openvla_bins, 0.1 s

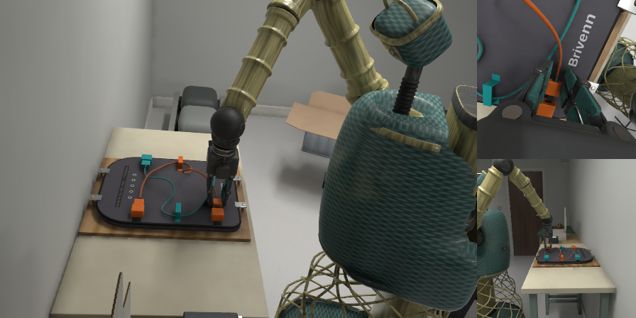R -59 100 1286, -14 81 57, 99 7 14, 25. Camera 781, 12 -87 -49

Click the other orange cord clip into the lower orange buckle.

127 128 129 128 130 129 22
